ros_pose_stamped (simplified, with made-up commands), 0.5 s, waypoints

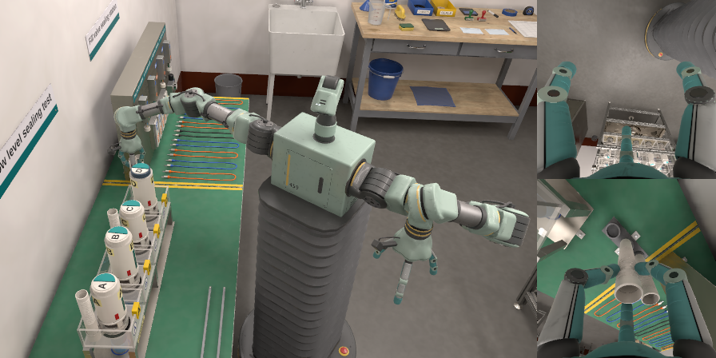R 139 -797 200, 0 0 -100, -62 -78 0, 25, tips 0 -19 144, 19 11 145, -18 11 145. L 303 398 527, 0 0 -100, -26 -97 0, 142, tips 0 82 147, 71 -41 147, -71 -41 147. Base. Camera 1158 539 1447, -65 -42 -63, -57 82 5
right_pose: {position: {x: 0.1395, y: -0.7968, z: 0.1997}, orientation: {x: 0.944, y: -0.330, z: 0.001, w: 0.001}}
right_gripper: {position: 0.0251}
right_thumb: {thumb_x: 0.0000, thumb_y: -0.0188, thumb_z: 0.1443}
right_index: {index_x: 0.0189, index_y: 0.0106, index_z: 0.1451}
right_middle: {middle_x: -0.0180, middle_y: 0.0111, middle_z: 0.1450}
left_pose: {position: {x: 0.3028, y: 0.3981, z: 0.5269}, orientation: {x: -0.991, y: 0.131, z: -0.002, w: 0.001}}
left_gripper: {position: 0.1421}
left_thumb: {thumb_x: 0.0000, thumb_y: 0.0820, thumb_z: 0.1466}
left_index: {index_x: 0.0711, index_y: -0.0410, index_z: 0.1465}
left_middle: {middle_x: -0.0711, middle_y: -0.0410, middle_z: 0.1465}
base: {forward: 0.0000, left: 0.0000, turn_left: 0.000}

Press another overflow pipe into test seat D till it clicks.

right_pose: {position: {x: 0.2825, y: -0.7385, z: 0.3316}, orientation: {x: 0.998, y: -0.068, z: 0.000, w: 0.000}}
right_gripper: {position: 0.0389}
right_thumb: {thumb_x: 0.0000, thumb_y: 0.0203, thumb_z: 0.1142}
right_index: {index_x: -0.0268, index_y: -0.0155, index_z: 0.0947}
right_middle: {middle_x: 0.0271, middle_y: -0.0155, middle_z: 0.0948}
left_pose: {position: {x: 0.3034, y: 0.3983, z: 0.5267}, orientation: {x: -0.991, y: 0.131, z: -0.002, w: 0.001}}
base: {forward: -0.0001, left: 0.0000, turn_left: 0.000}
